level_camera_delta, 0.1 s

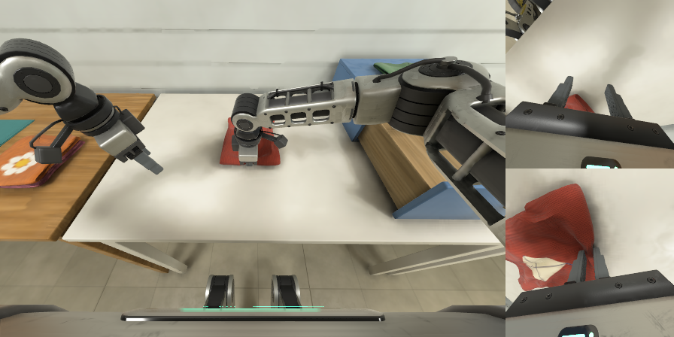R -10 409 360, 0 97 23, -1 23 -97, 15. L -241 296 260, 15 98 14, -70 0 72, 60. Base. Head 0 52. Camera 1207, 0 78 62, 100 0 0

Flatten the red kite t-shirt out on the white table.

R500500502508500500497 L500500500 B500500500
